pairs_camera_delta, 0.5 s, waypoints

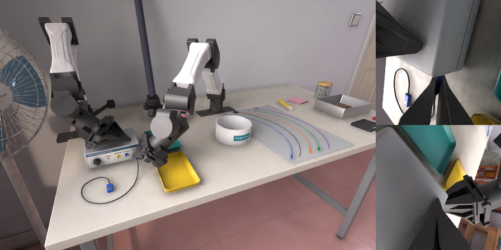R -192 43 665, 80 57 18, 58 -70 -42, 0. L -162 94 650, -70 68 24, 67 49 55, 8. Camera 398, 0 -90 -44

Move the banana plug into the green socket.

R: position x=+0 y=+0 z=+0 rotation rx=+0.0 ry=-0.3 rz=+0.5 | L: position x=-2 y=-2 z=+4 rotation rx=-0.8 ry=+0.2 rz=-0.3 grip=-8
